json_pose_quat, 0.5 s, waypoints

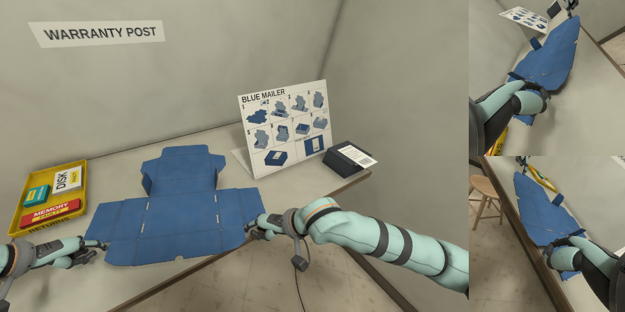R 407 -150 20, 0 5 -100, 76 65 3, 0, tips 28 65 79, 21 87 104, 4 33 54. L 417 289 20, 0 -5 -100, -73 68 -3, 0, tips 27 -66 79, 21 -87 103, 4 -34 54. Base. Head -10 30. Camera 172 -16 518, 75 -15 -64, -18 -98 3
{"right": {"position": [0.407, -0.150, 0.020], "rotation": [0.008, -0.418, -0.908, -0.023], "gripper": 0.000, "thumb": [0.028, 0.065, 0.079], "index": [0.021, 0.087, 0.104], "middle": [0.004, 0.033, 0.054]}, "left": {"position": [0.417, 0.289, 0.020], "rotation": [0.010, 0.400, -0.916, 0.021], "gripper": 0.000, "thumb": [0.027, -0.066, 0.079], "index": [0.021, -0.087, 0.103], "middle": [0.004, -0.034, 0.054]}, "base": [0.000, 0.000, 0.000], "head": [-0.179, 0.524]}

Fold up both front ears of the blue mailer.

{"right": {"position": [0.406, -0.132, 0.050], "rotation": [0.009, -0.416, -0.909, -0.023], "index": [0.027, 0.095, 0.101]}, "left": {"position": [0.416, 0.269, 0.051], "rotation": [0.012, 0.397, -0.917, 0.022], "index": [0.027, -0.098, 0.099]}}
